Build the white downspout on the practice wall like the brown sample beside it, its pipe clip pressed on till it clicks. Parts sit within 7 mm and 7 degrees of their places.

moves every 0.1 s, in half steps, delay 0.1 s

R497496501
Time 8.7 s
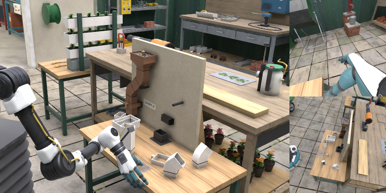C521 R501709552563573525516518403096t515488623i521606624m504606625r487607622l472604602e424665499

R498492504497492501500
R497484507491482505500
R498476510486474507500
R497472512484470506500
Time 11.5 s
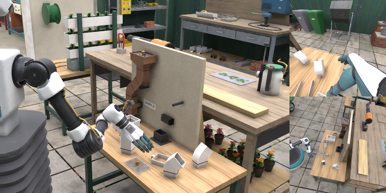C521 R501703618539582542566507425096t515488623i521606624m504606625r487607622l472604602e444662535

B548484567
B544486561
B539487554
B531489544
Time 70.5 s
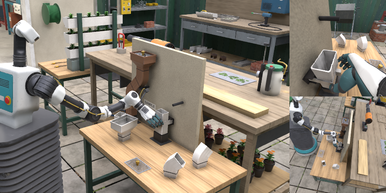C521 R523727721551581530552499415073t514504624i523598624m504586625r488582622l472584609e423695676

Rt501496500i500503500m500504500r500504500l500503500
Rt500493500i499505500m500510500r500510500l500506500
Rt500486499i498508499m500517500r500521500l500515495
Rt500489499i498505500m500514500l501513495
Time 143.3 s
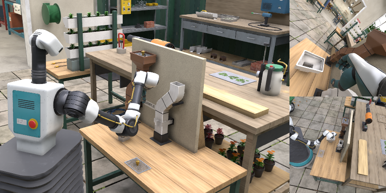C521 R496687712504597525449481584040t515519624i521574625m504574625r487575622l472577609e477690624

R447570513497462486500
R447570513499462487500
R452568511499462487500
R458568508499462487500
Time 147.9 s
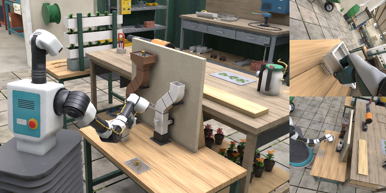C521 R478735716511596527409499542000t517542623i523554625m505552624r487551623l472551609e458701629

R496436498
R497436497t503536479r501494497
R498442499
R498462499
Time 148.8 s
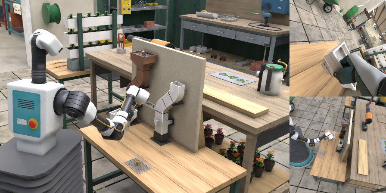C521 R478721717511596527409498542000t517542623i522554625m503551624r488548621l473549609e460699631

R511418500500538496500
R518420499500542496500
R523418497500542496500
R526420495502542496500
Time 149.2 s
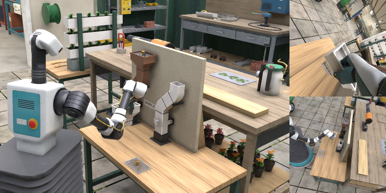C521 R481708717519595523421501561000t516542623i520554625m503551624r488548621l473549609e459698632

R528418494502542494500
R529418493504542495500
R528418490504542495500t501536479
R529418488506542496500
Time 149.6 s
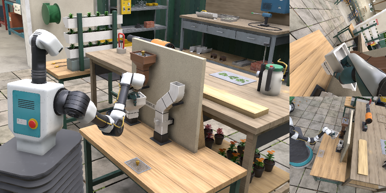C521 R487693716528594518441502581000t516542623i520554625m503551624r488548621l473549609e459694636

R529416488508542497500
R528416485507542499500
R528414484507542499500
R529414482510542498500
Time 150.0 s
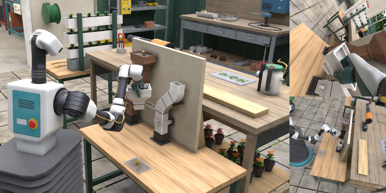C521 R493680714533593513463500593000t516542623i520554625m503551624r488548621l473549609e460689640

R531410483510542498500
R533408483512542498500
R535406484512540498500
R537404483512540496500t500535480m502490494l501500500
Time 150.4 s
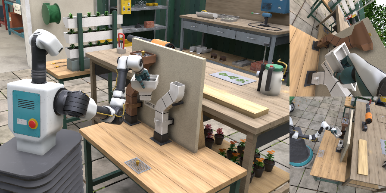C521 R500664710537593509491494599000t516542623i520554625m503551624r488548621l473549609e460681646

R542396483514540497500
R544392482513540499500
R550390479510538502500m499491495
R554392475507536503500
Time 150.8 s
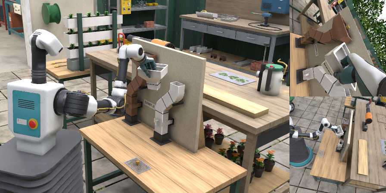C521 R509643707539592505521485597000t516542623i520554625m506551625r488548621l472549609e462668651

R566404467505536504500
R576420458500534506500
R585450453494530508500
R587476452491526511500
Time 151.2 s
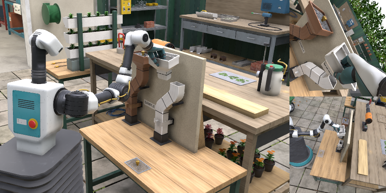C521 R522625701536593498545484588000t516542623i520554625m503551624r488548621l472549609e467650653

R574500462490522513500
R555510473491518511500
R530510484492512508500
R515504491
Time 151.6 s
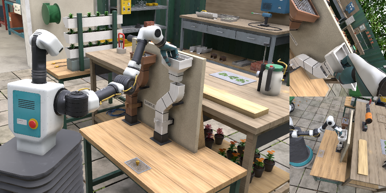C521 R537624693526596487559495581000t516542623i520554625m503551624r488548621l472549609e474640649

R504498495497502501500
R502498496
R499496497501502498500
hold
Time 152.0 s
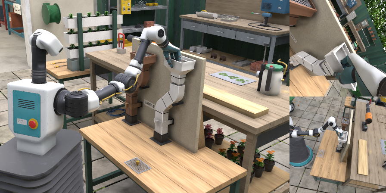C521 R540625692523596484561499579000t516542623i520554625m503551624r488548621l472549609e475638648

R496494498501500498500
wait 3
R496496498
Rt499535481i499476488m501490495
R496496500
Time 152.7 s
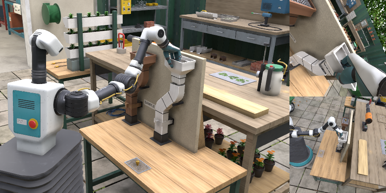C521 R540625692524596484561498579000t516542623i520554625m503551624r488548621l472549609e475638648

R494498504498500499500
R494500504496498498500t500535480i498477488m503490494l501500500
R495504502
R496508500
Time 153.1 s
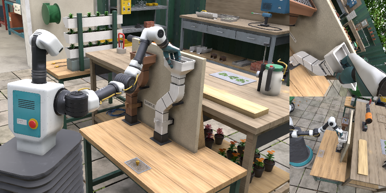C521 R540626692524596483561499579000t515541624i521554625m502550625r488548621l472549609e475638649

R496512498t499535480m500491495
R497516497
R497520497
R496522498
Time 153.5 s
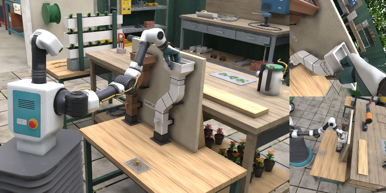C521 R539629693524595482561499579000t516542624i522554625m504551625r488548621l472549609e475641648

R496526498
R496524498
R496520498
R496512498
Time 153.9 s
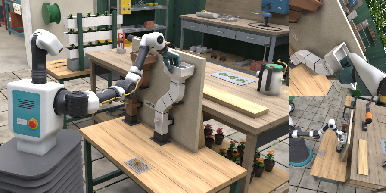C521 R540635693524595482561499579000t516542624i522554625m504551625r488548621l472549609e476647648

R496506498
R496500498
hold
hold
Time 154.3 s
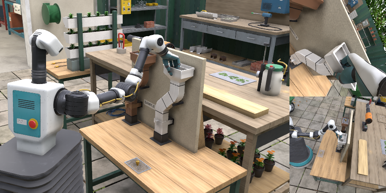C521 R539637693524595482561499579000t516542624i522554625m504551625r488548621l472549609e476649647

R498500499500500500500t498527486i498482492m501493496r500497498
Rt499510497i499494498m500498499r500499499
Rt500499500i500501500m500501500r500501500l500501500
Rt500497500i501503500m500503500r500503500l500503500
Rt500495500i501505500m500505500r500505500l499506501
R496498498t500483500i500517500m500517500r500521500l500522501
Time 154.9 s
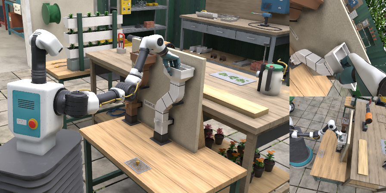C521 R539637693524595482561499579000t516539624i521556626m504552625r488549621l472550609e476649647

Rt499481500i500516500m500518501l501524500
Rt499487500i499511500r501513500l501517499
Rm500506500r500507500l501507499
hold
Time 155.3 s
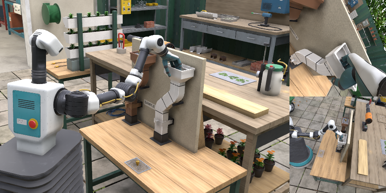C521 R539637693524595482561499579035t515522624i521572626m504570626r488569621l472574609e476650647

hold
hold
R496492498
R496472498
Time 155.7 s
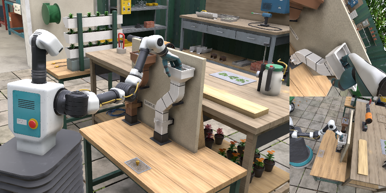C521 R539637693524595482561499579037t515521624i521573626m504572625r487572621l472575609e476650647

R496450498
R495428496501500498500
R492420494502502494500t500495500i500505500m500505500r500505500l500505500
R480432490508506482500
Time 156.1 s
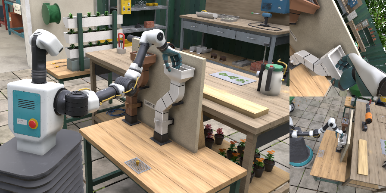C521 R539628693525595482561499579037t515521624i521573626m504572625r487573621l472575609e475642648

R465454485510508470500t500496500
R445478477512510462500r500502500
R432496470512512460500
R425532467511510463500
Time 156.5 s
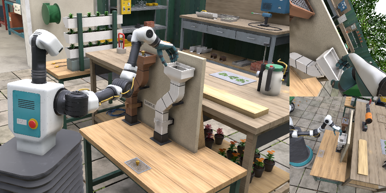C521 R533620690543590487563481575046t515516624i521577626m504577625r487578621l472580609e471646651

R428568466509508467500
R439598468506504474500
R454612475504500480500
R463618478502498486500
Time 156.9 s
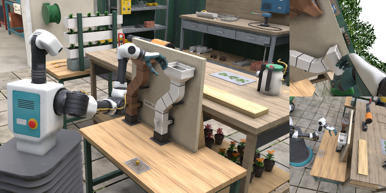C521 R521633684560579491560462570046t515516624i521577626m504577625r487578621l472580609e462672650

R470618479501496487500
R473616476499492491500
R474616474499490493500
R473614471498488495500
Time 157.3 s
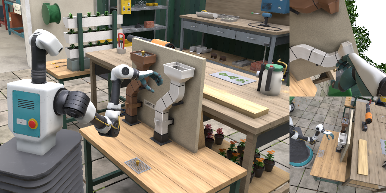C521 R516657680567574494554457572046t515516624i521577626m504577625r487578621l472580609e455697636

R474614470497488497500
R473610465497486501500
R472610463495484502500
R471608460494482504500
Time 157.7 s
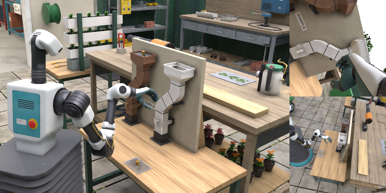C521 R511679674568573499547458578046t515516624i521577626m504577625r487578621l472580609e449714614

R469610459493480506500
R466606456492478508500
R465606455490476509500
R465602455489474511500
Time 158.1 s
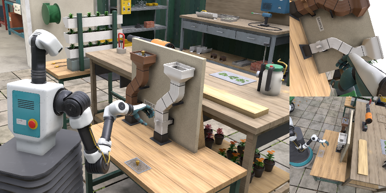C521 R505701666565576505537463585046t515516624i521577626m504577625r487578621l472580609e446721588

R463602452488474512500
R464600451487472516500
R463600452486470518500
R466596456485466520500
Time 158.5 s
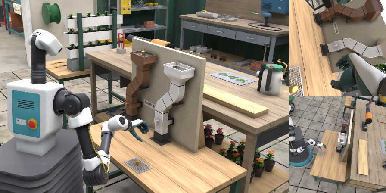C521 R499722657557582509523473594046t515516624i521577626m504577625r487578621l472580609e448718561

R470590462485466522500
R480574470487470521500
R488560482490476520500
R493538491495482513500
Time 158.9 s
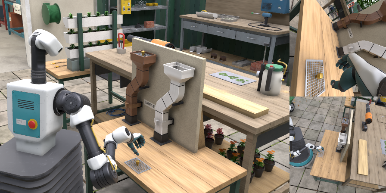C521 R493739650543589512505484599046t515516624i521577626m504577625r487578621l472580609e459706543

R495522496497490507500
R496506498498496504500
R498502499
hold
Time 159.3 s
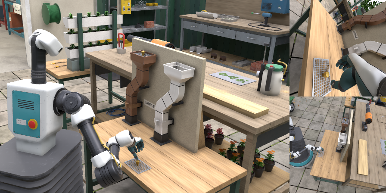C521 R493744649538592512500487599046t515516624i521577626m504577625r487578621l472580609e465701540

hold
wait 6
R498516504500498500500
R496536505
R497548503
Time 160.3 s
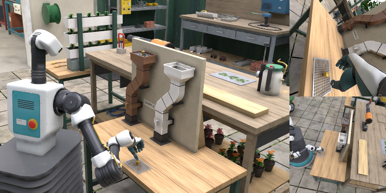C521 R493745649538592512499487599046t515516624i521577626m504577625r487578621l472580609e464701540

R497546501t500505500i500495500m500496500r500495500l500496500
R500538500i500497500m500499500
R498530499t500504500i500496500m500497500l500496500
R497516501t501506499i500496499r500499500
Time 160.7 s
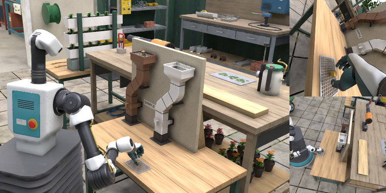C521 R493754649537592512499487599040t515519624i521574626m504575625r487574621l472577609e456707542

Rt501500500i500499500m501500500
Rt500499500m500499500
Rt500504500i500495500m500494500r500494500l500494500
Rt500511500i500487500m500488500r500488500l500488500
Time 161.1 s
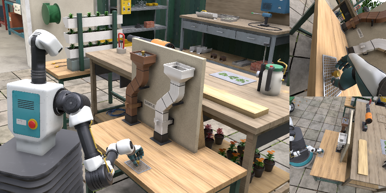C521 R492757649537592513499487599037t515522624i521573626m504574625r487573621l472575609e454709543

Rt500511500i500487500m500488500r500488500l500488500
Rt500509500i500494500m500493500r500495500l500495500
Rt499500500m500495500r500496500l501496500
Rt500504498i500496498m500499499r500495500l500495500
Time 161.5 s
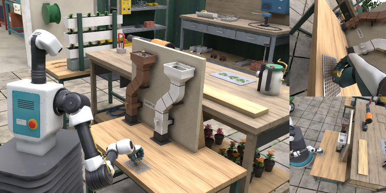C521 R492756649537592513499487599017t515530625i521561626m504563626r487561622l472563609e454709543

Rt501511496i500492497m500497498
Rt501512496i500493498l500497500
R500494500
R500482500m500497499r500499500
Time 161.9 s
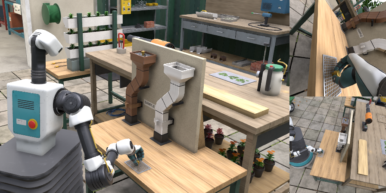C521 R492757649537592513499487599015t515531624i521560625m504562625r487557622l472559609e454708543

R498466499l500499500
R497450501m500496499
R497442501
R497440501t501511497i499492498m501495498
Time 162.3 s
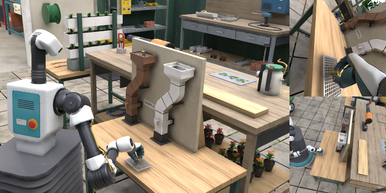C521 R493751649537592513499487599015t516532623i521560625m504563625r487556622l472558609e458706542

R498444499t501513497
R500462500t501514496i499491497m501494498
Rm500495498
R497496501
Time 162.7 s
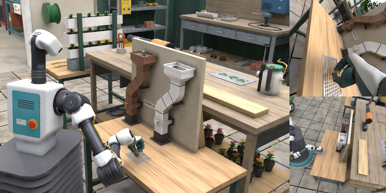C521 R493742649537592513499487599014t516532624i521560626m504563625r487556622l472557609e468699540

hold
hold
B499499505
B495493518
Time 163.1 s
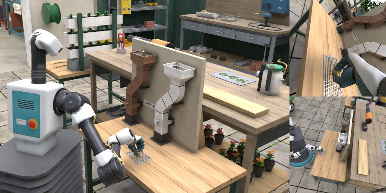C521 R493741649537592513499487599014t515532624i521559625m504562625r487556622l472557609e468699540

B489486536
B484479552
B481476559
R499496497501500498500 B481475560
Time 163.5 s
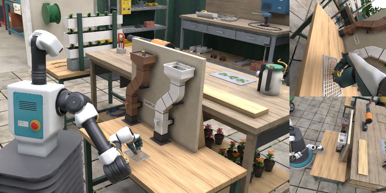C521 R490742655536592516489487599014t515532624i521559625m504562625r487556622l472557609e476698543

B484479553
B488485539
B494493519
hold
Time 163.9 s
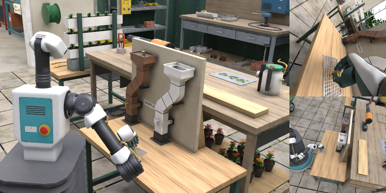C521 R485741661534592522474487596014t515532624i521559625m504562625r487556622l472557609e487699549

hold
hold
hold
hold
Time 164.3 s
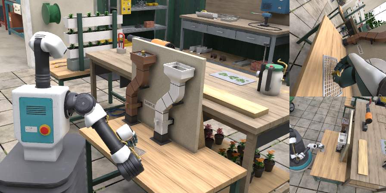C521 R484741662534592522473487596014t515532624i521559625m504562625r487556622l472557609e487699550

hold
R497496501
hold
hold
